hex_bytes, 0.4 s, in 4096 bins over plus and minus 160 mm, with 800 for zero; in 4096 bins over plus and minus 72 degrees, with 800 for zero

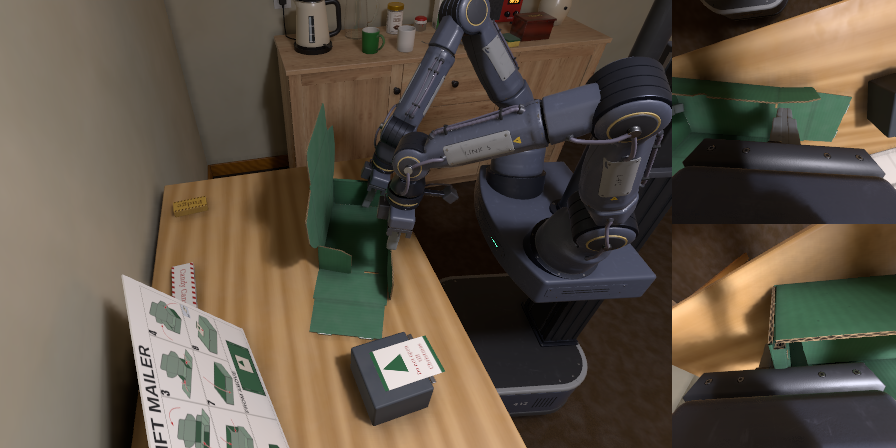R 79 737 887, -30 95 2, -11 -1 -99, 13. L 115 634 619, -9 100 1, -12 0 -99, 0. Base. Camera 758, -1 68 73, 100 1 0

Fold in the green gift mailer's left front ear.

75986D78B800800800FFF9A09CC884802885807FFF800800800
